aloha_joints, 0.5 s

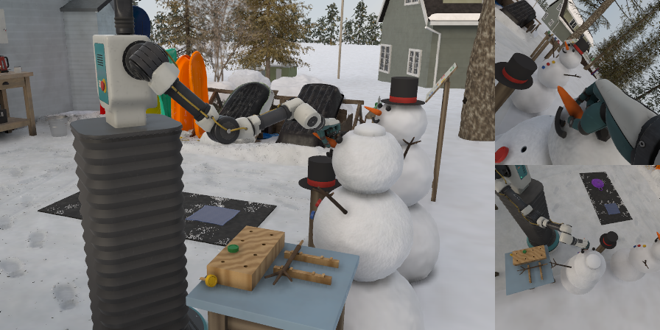R joints 40 7 66 31 -46 -36, 719 -232 1021, 47 6 -88, 81 37 45, 14, tips 16 26 124, 16 65 125, 7 45 63, -10 43 56, -22 42 51. Torso joints 460. Base. Camera -453 -1617 1451, 48 83 -28, 87 -50 0
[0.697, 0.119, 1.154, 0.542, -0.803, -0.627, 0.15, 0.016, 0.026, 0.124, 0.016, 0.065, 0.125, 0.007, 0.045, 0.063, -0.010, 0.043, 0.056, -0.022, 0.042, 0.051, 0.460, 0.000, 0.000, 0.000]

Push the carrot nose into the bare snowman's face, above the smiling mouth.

[0.690, 0.117, 1.162, 0.539, -0.803, -0.626, 0.27, 0.016, 0.018, 0.124, 0.016, 0.076, 0.125, 0.007, 0.044, 0.067, -0.010, 0.042, 0.059, -0.022, 0.041, 0.053, 0.460, 0.000, 0.000, 0.000]
